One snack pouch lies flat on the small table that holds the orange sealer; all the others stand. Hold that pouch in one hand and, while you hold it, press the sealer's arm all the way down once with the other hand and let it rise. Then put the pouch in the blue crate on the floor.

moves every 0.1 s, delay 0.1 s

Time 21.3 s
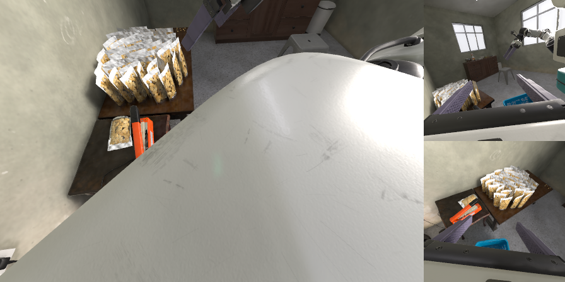C560 R497545358446573541557496582128e607508319 L407542274556507582582502443128e414586183 E449560

hold
E511492
E536471
E567446
E590427
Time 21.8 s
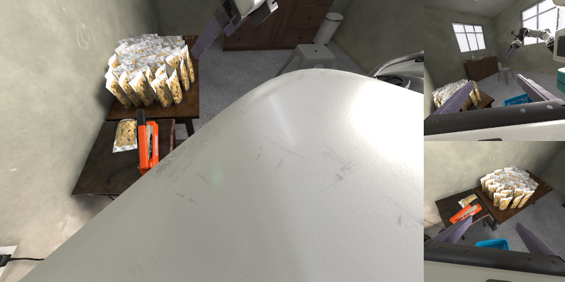C558 R502546358449573545563496578128e609509312 L406543280562507578578502438128e408587189 E454557

E594424
E574440
hold
hold
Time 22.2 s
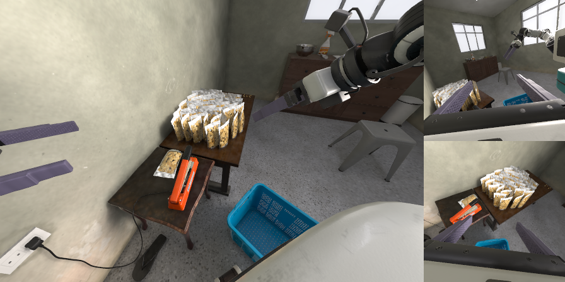C541 R544552344468573560586496551128e628515263 L427549305586507551551502414128e396593219 E475540

hold
hold
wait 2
R500500500
L501505507499498501500
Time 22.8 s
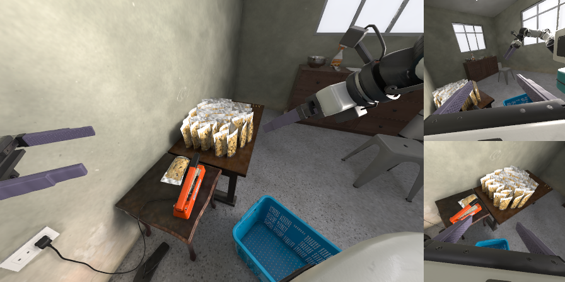C539 R551556341471573562589496546128e631518255 L432553308588507547547502412128e397596224 E477538

L503514520498494502500
L505523533496490504500
L506528540495488505500
L506530543495487505500
